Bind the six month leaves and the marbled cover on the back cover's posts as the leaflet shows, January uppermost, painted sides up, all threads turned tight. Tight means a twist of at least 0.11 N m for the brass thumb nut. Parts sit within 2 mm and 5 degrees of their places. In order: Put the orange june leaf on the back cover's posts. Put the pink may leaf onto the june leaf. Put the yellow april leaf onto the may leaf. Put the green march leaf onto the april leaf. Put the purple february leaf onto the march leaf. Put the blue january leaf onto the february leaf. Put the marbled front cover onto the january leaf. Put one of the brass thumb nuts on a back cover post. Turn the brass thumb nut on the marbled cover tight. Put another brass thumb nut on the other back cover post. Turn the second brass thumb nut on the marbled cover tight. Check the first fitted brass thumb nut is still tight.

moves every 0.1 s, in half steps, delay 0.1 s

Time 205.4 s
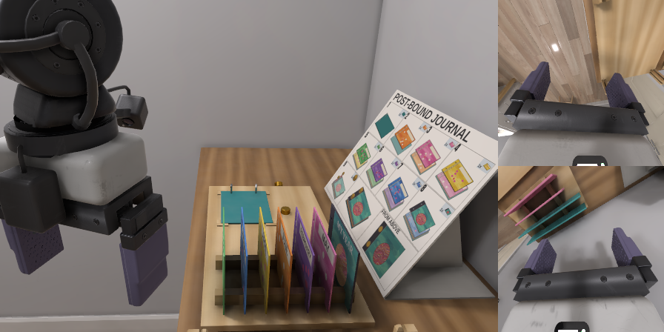C522 R600529341493599509526493596094e563508270 L475549320505600502594496465094e419495258

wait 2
R500502497500496497500
R499504496501492492500
R498506491502486486500e508516478
R494508489502480483500e513524467
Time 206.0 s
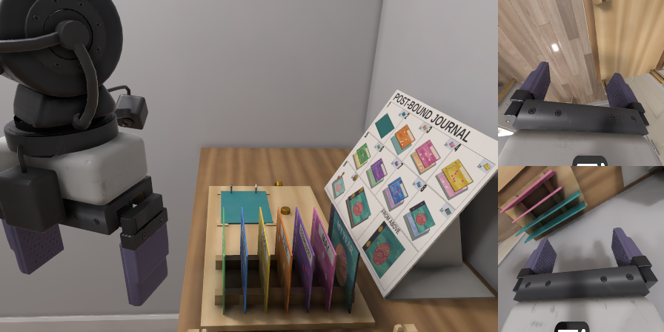C522 R600530340498600510520491598094e563510268 L475549320505600502594497465094e419495258

R490510485503474478500e514528459
R482512481503468475500e512530450
R473516475502462473500e516534442
R464522470501456472500e518536432
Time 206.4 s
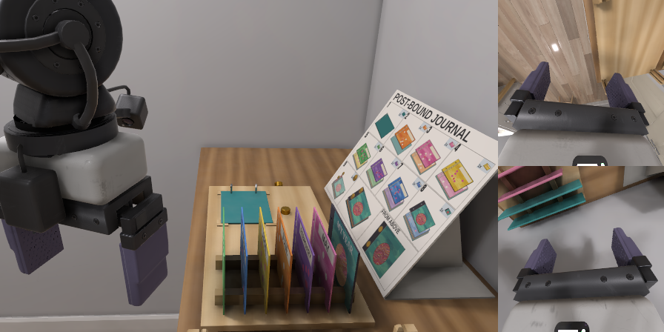C522 R596533336514598513495488599094e567516257 L475549320505600502594496465094e419496258

R450526463501452472500e521534423
R436530454501446472500e522532414
R423532444499440473500e523530409
R411536432497438477500e522526404
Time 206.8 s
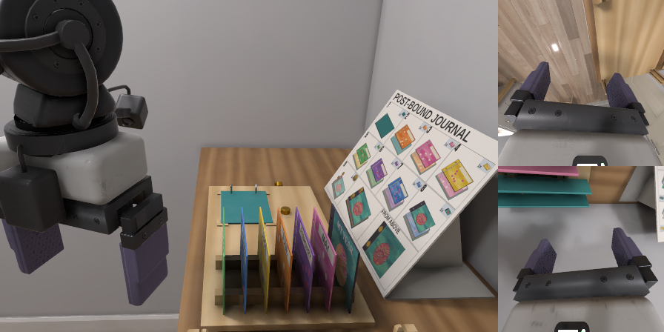C522 R583539327528594522454493589094e571523240 L475549320505600502594496465094e419496258

R403538421496436482500e522518402
R396538409496434485500e524512400
R391536397494434489500e525508399
R392532389495438494500e523502403
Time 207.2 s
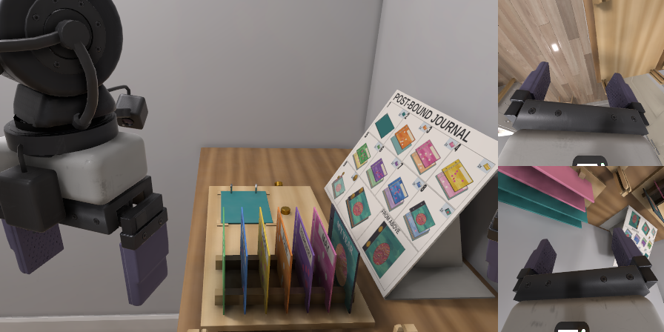C522 R561546307526591532418503557094e576526218 L475549320505600502594496465094e419495258

R398526382494440499500e522496404
R402518378493444501500e521492413
R412512381492450503500
R422506391494456505500
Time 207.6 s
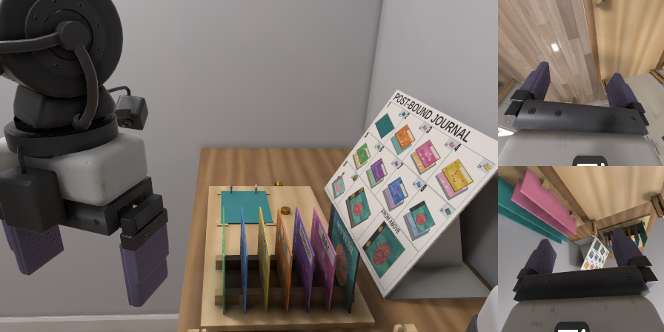C522 R538551279510593536401505514094e580524200 L475549320505600502594496465094e419496258

R436500403495464507500
R449496418495470507500
R463494437495478507500
R476496460497486505500
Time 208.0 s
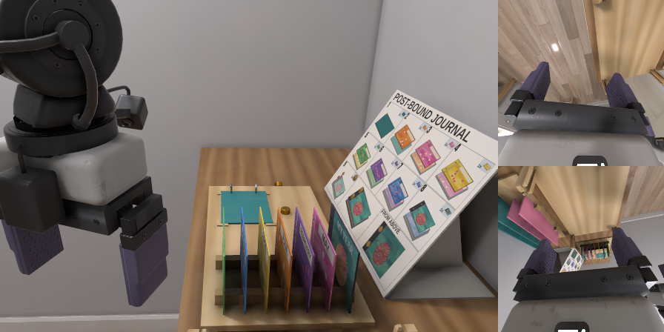C522 R528550264500594535400501496094e583522189 L475549320505600502594496465094e419496258

R488498481
R496500495500498500500
hold
hold
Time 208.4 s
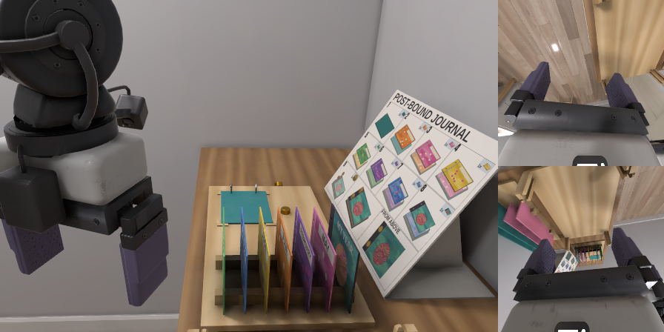C522 R527550261498594534400500492094e584521188 L475549320505600502594496465094e419496258

hold
B503500500
B510500500
B519500500
B527500500
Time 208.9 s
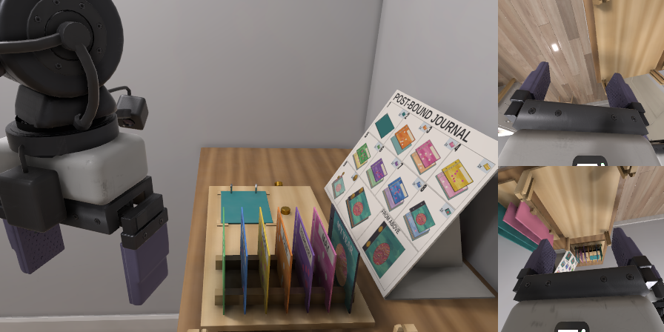C522 R527550263498594534400500493094e584521192 L475549322505600502594496465094e419496261

B535500500
B542500500
B548499500
B553499500
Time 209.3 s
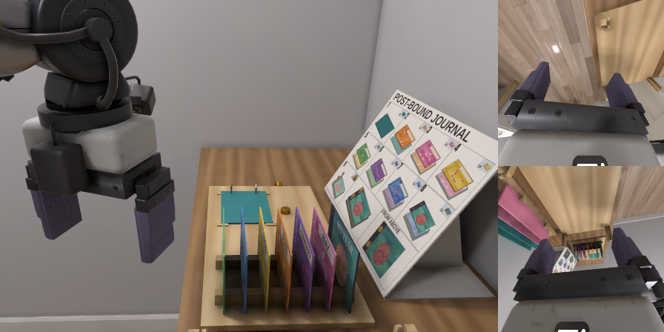C522 R525550279498594534400500493094e582521209 L474549338505600502594497465094e418496279

B559500500
B564500500
B567500500
B569500500
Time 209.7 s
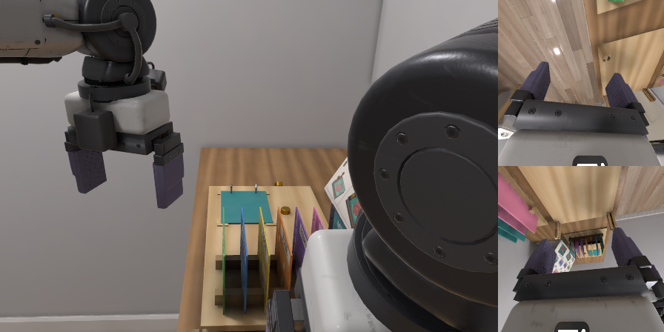C522 R523550305498594534400500493094e580521235 L472549364505600502594497465094e416496305

B571499501
B572499501
B572500500
B571500500
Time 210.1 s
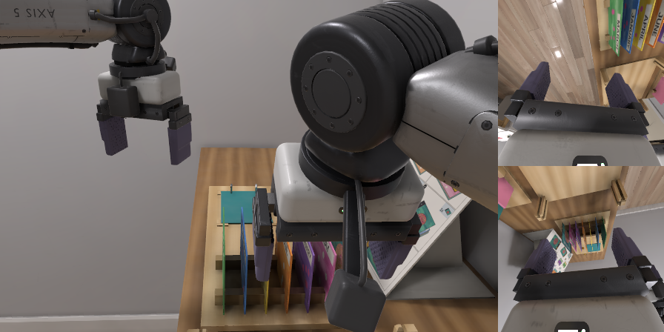C522 R521550340498594534400500492094e578521266 L469549398505600502594496465094e413496336

B569500500
B567500500
B563499500
B558499500
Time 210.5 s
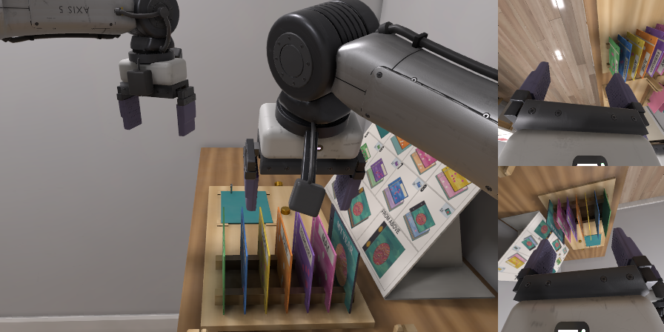C522 R518550369497594534400500492094e576521295 L467549427504600502594497465094e411496365

B552500500
B546500500
B540500500
B533500500
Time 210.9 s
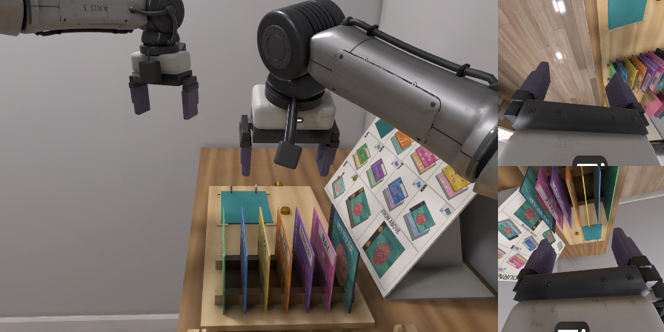C522 R517550387498594534400500492094e574521315 L466549446505600502594497465094e410496385

B526500500
B517500500
B509500500
hold
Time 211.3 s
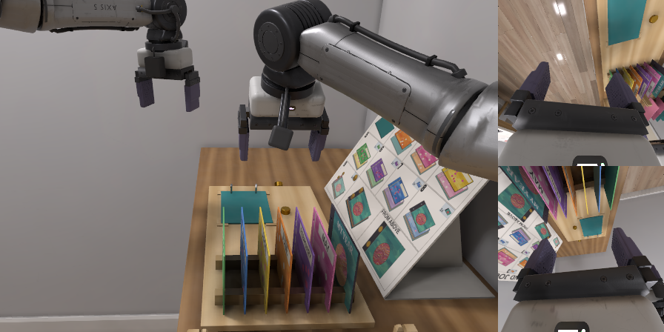C522 R516550397498594534400500492094e573521323 L465549456505600502594497465094e409496393

hold
hold
hold
hold
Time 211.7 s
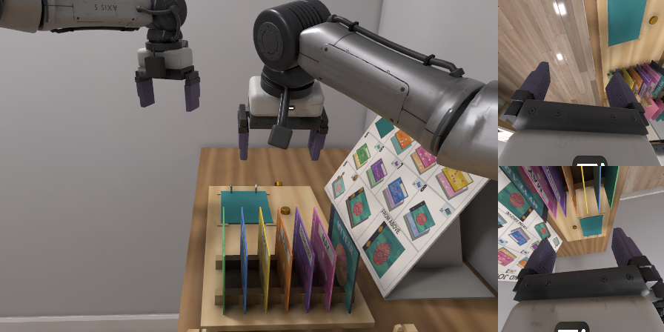C522 R516550397498594534400500492094e573521323 L465549455505600502594496465094e409496393

R500504500 L500504500
R500516500e500516500 L500518500e500516500
R500534500e500534500 L500534500e500534500
R502548499e500544500 L502548499e500546500
R500552500e502544499 L500552500e502546499
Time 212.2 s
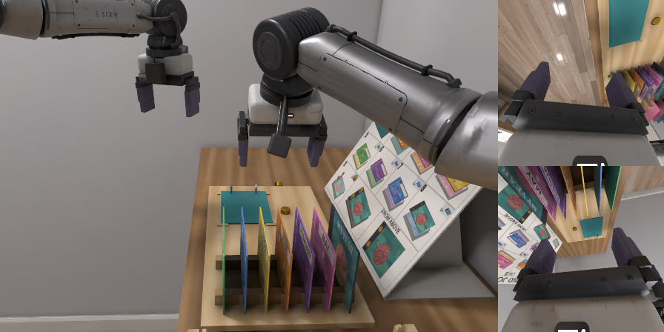C522 R516555397498594534400500492094e574527323 L465554455505600502594496465094e409502393

R500548500e500542500 L500548500e502544499
R500542500e500542500 L500542500e500542500
R500534500e498542501 L500532500e498540501
R500522500e498536501 L500522500e497532502
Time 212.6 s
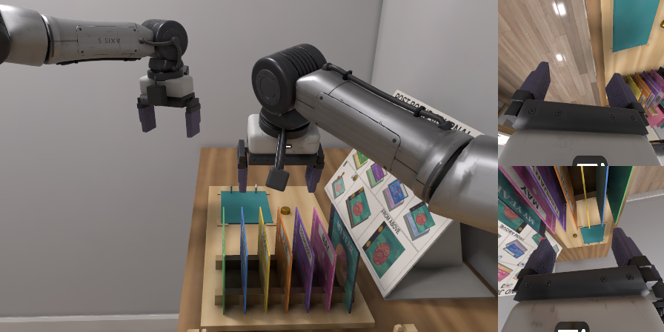C522 R516565397498594534400500492094e574536323 L465564455505600502594496465094e409511393

hold
hold
hold
hold
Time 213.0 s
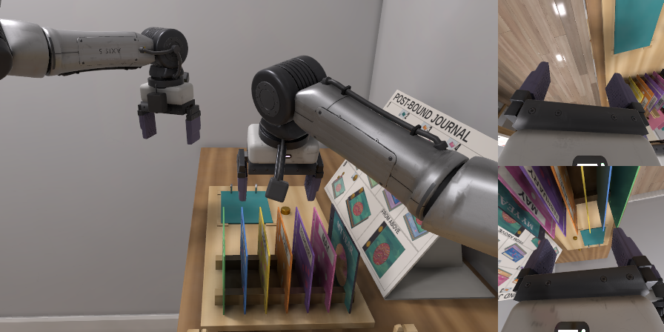C522 R516566397498594534400500492094e573538323 L465566455505600502594497465094e409513393

L500500500
R500502500500500500460 L496504488502498493460
R503506500500500500460 L488512469506492485460
R503508498500500500460 L482520451509488475460
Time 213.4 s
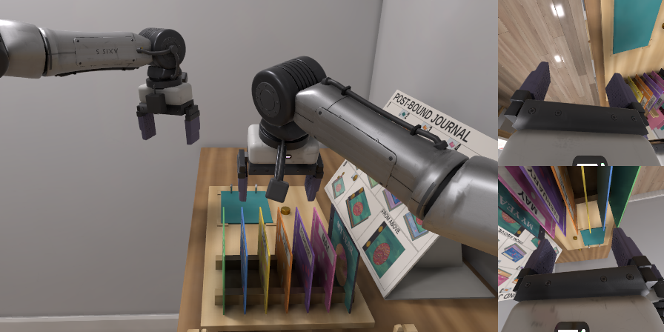C522 R517567397498594534400500492094e574538324 L464567452510599504594492467094e406513389

R504510499 L483520450511486469500
R506510501500500500460 L488518456511486466460
R508512501500500500460 L493516462511484466460
R508514501500500500460 L496514465508486465460
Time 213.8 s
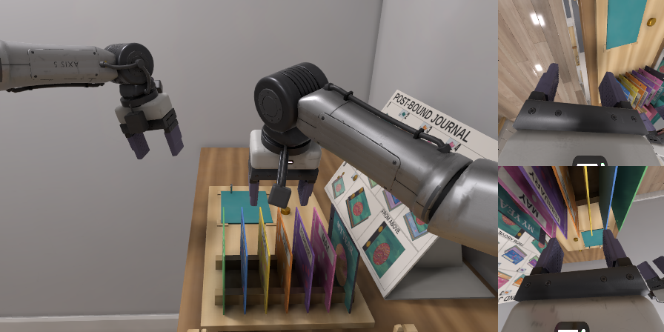C522 R518569397497594534400500492058e575538323 L461571443532594514593472476059e397514373

R508514501500500500460 L498514468508486465461
R506512501 L499510473508486465500
R507512499 L500510474507486464500
R504510499 L503510478504488463500
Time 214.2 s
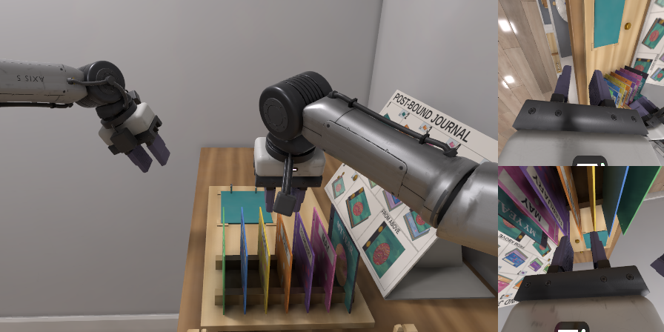C522 R519572397497594534400500492022e577538323 L461573437553582524585450483023e392513360

R504508499 L505510481504488463500
R504506502 L506508482504490463500
R504506502 L506508482504490463500
R503504500 L504506489503490472500
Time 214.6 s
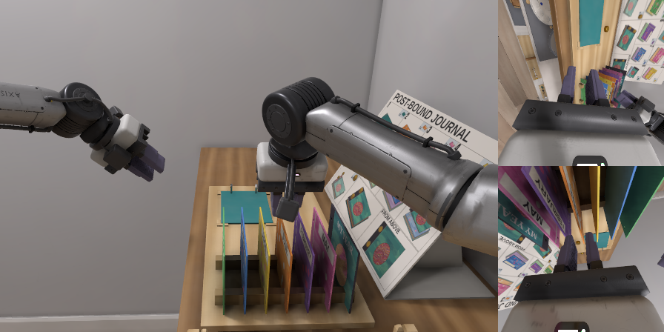C522 R520574397497594534400500492018e578538323 L462575433570564531570429488020e392514352

hold
hold
hold
hold
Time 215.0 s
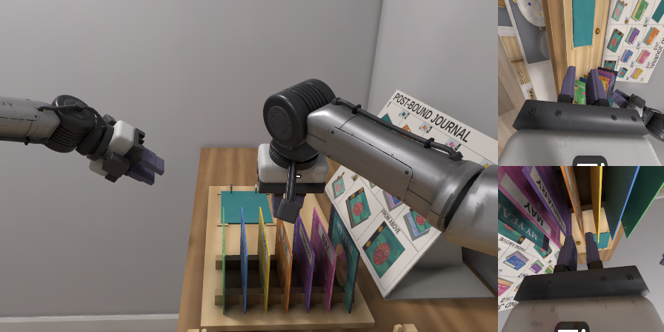C522 R520574397497594534400500492018e578538323 L462575432573560533566426489020e393515350

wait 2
L502500499
hold
L500500497
hold
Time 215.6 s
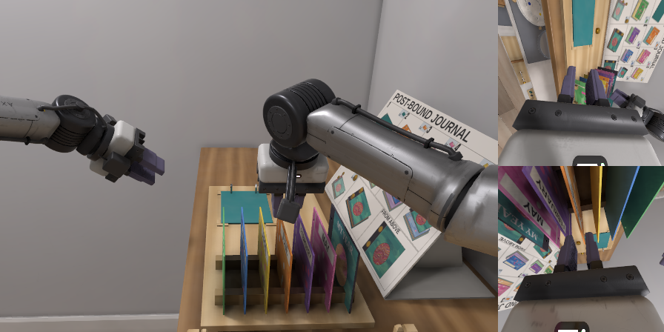C522 R520574397497594534400500492018e578538323 L463575432573560533566426489020e393515350

hold
R500536500 L505502496502498483500
R500568500 L508504491497490467500
R502564499 L507506489465470462500
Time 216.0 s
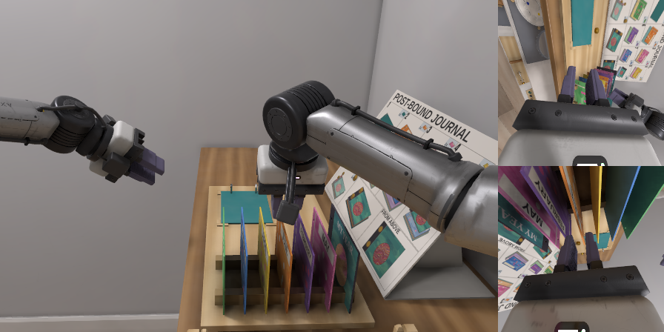C522 R520579397497594534400500492018e579538323 L463575431577554534560421489020e395518347

R500542500500500500483 L503502498431454460500
R497520502 L498498504414448461500
R498508501 L498500501418450463500
L500500500446468476500
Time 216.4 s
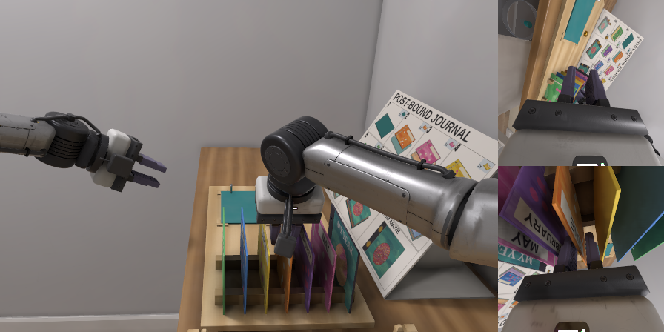C522 R520587397498594534400500492013e579539324 L464576431580548536529417547020e394516349

hold
hold
hold
hold
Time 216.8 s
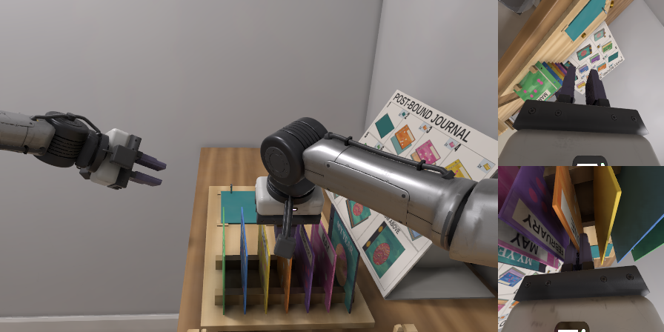C522 R520587397498594534400500492002e579539324 L464576430580548536519424562020e393516349

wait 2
R500478500 L500500500464476483500
R500450503 L500500500426454467500
R497424510e492502506 L500500500411446461500
R496408521500500503500 L500500500410446459500
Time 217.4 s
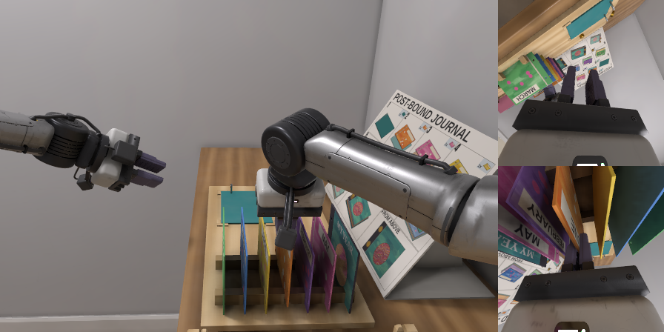C522 R520580398497594534400500492002e578539324 L464576430580548536492449585020e391513352

R502408534497500512500 L500500500410446459500
R505418545496502524500 L500500500410446459500
R505438552495502532500 L498498501411446461500
R505456552493502536500 L500500500410446459500e489482521
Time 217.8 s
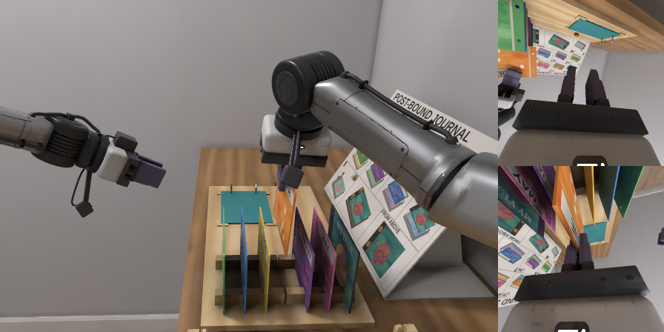C522 R520561405486594532401488493002e575540329 L464576430580548536451518585020e388509357

R502472552493502536500 L500500500410446459500
R501482553493504536500 L500500500410446459500
R496492554493504536500 L500500500411448461500
R492498555494502538500 L500500500415450460500
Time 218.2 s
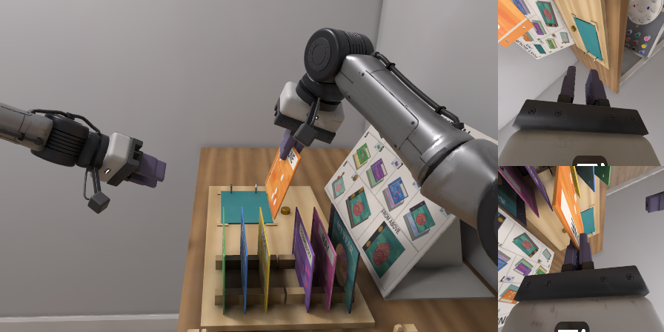C522 R521556416462588527408461497002e574542336 L464576430580548536441576529020e386505362

R491506553494502538500 L505502496446468461500
R486510554494504538500 L511504491480486462500e528548455
R482516555493504536500 L514506489499494463500e541560448
R477522558493502536500 L514504492503494462500e544554458
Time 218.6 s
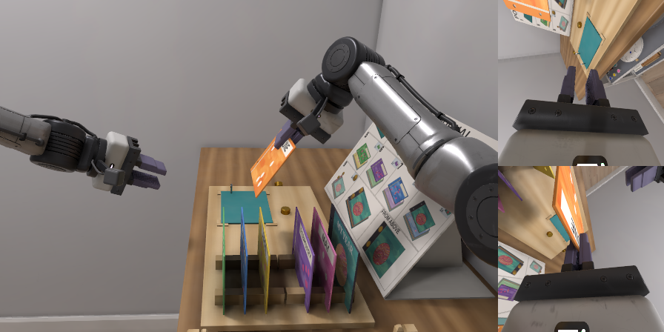C522 R518557428439576524422437501002e573543344 L465576429585537537464593491020e390512357

R471528563496502537500 L515502496503494462500
R465534563494504535500 L518504496500496462500
R458540566493504536500 L520506497500498462500
R452540568493502533500 L521504501500500462500
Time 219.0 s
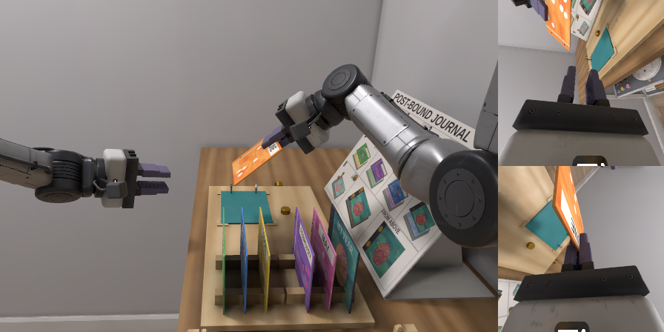C522 R511564441422558522441419506002e568543355 L468577428591511541492599491020e400522352

R456534557497502525500 L525504503500500462500
R466528542498502517500 L527504505500500462500
R480516520499502508500 L532504505500502462500
R494506505 L535504508502504463500
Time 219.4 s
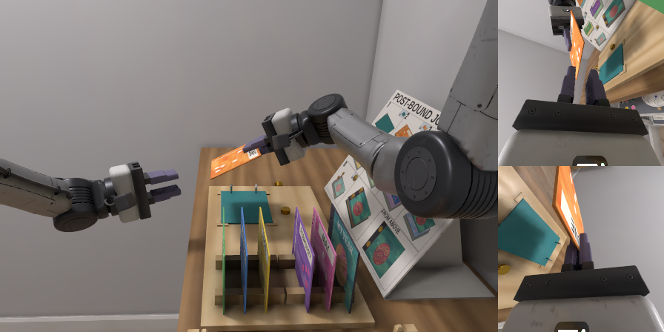C522 R503571452413544521457410509002e564542364 L474578429590485541521597491020e412530355

L538506513501504466500
L534506514501504472500
L523504510499502483500
hold
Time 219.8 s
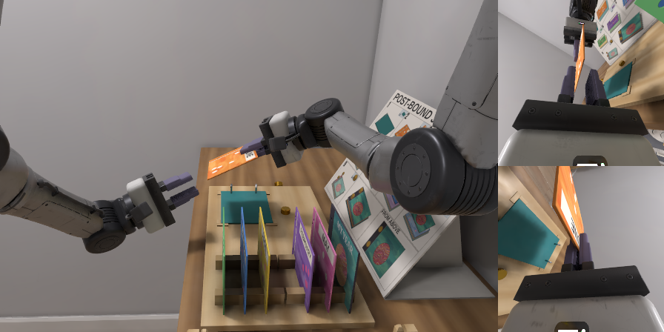C522 R503571453413544522457410509002e564542364 L481579431585464538543590491020e425535362

hold
hold
hold
hold
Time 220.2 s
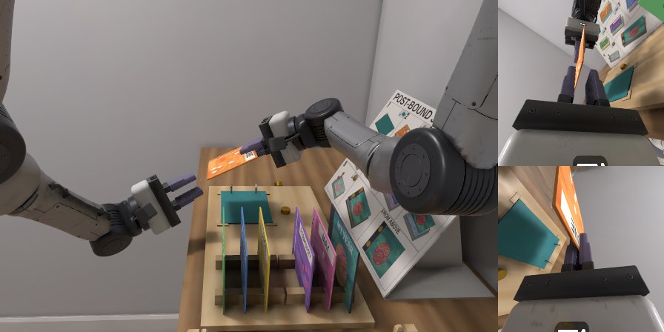C522 R503571453413544522457410509002e564542364 L481579431585463538543590491020e425535362

hold
L498500501
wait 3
L520490510
L538482516
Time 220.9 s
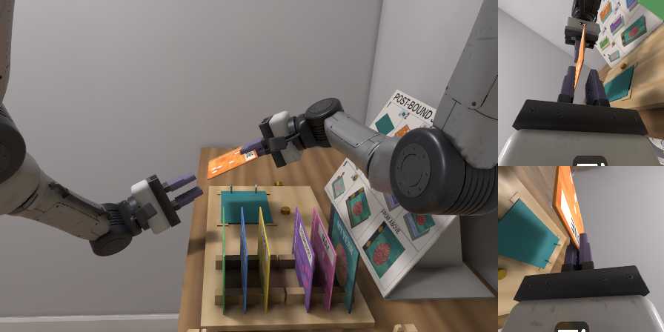C522 R503571453413544522457410509002e564542364 L482579432585463538543590491020e425535362

L539482518
L528488513500500500480
L516492508
L508496504
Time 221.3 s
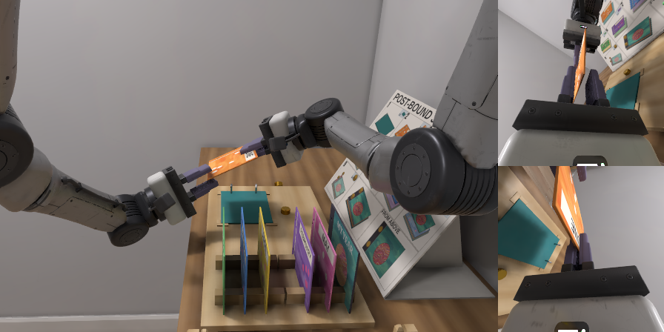C522 R503571453413544522457410509002e564542364 L489576435585463538543590491020e427536363

hold
hold
hold
hold
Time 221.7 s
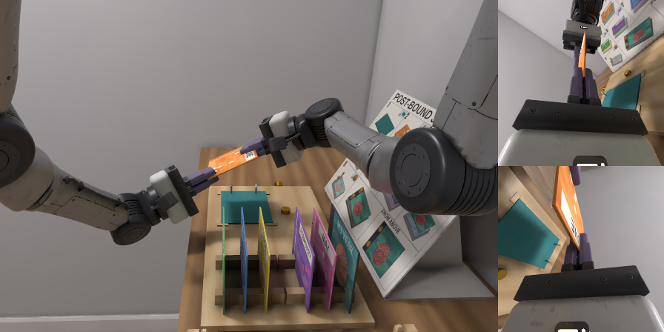C522 R503571453413544522457410509002e564542364 L489576435585463538543590491002e427536364

hold
hold
R500500500500500500516
hold
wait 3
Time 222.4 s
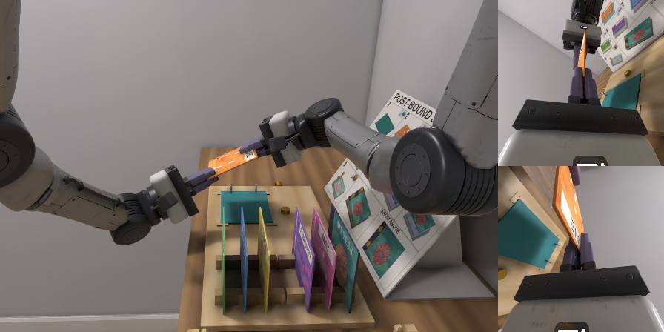C522 R503571453413544522457410509014e564542364 L489576435585463538543590491001e427536364

hold
R510496500
R528486496
R540484496502498493500 L504508502501502507500
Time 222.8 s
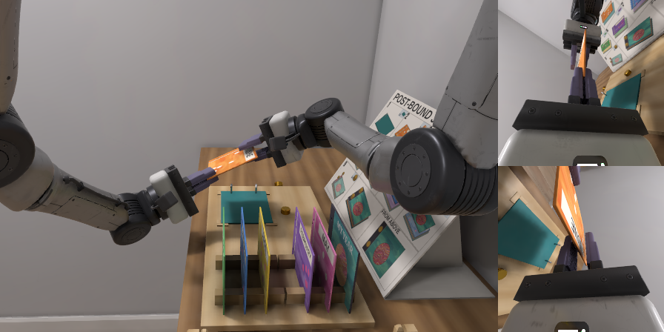C522 R504570452413544522457410509018e565542363 L489576435585463538543590491001e427536364

R540490502507498479500 L512524506498502517500
R529494508511498469500 L516536510497504525500
R520498510513498465500 L519544511496504534500
R515504513512498463500 L517544509496506537500
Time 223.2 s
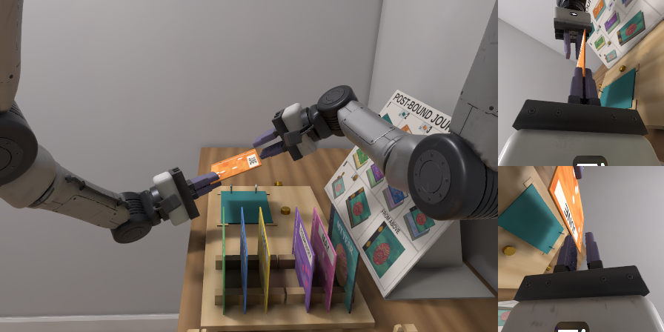C522 R511568453421557524443418504018e570543364 L492581437590476537530595489001e427535367

R511506517512498463500e499500518 L517542509496506537500
R508506524511496466500e494498522 L519540511496504534500
R503510526511496469500e494496528 L516538510497504528500
R501510524509498475500 L512530509498504520500
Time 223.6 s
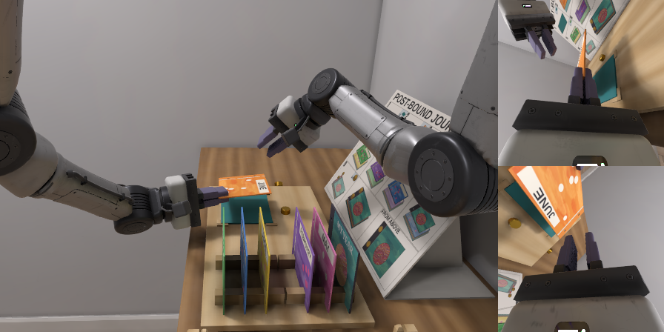C522 R514569457437573528423436496018e570542368 L496590439594500534505599485001e426534371

L507516505499502511500
hold
R499500498
hold
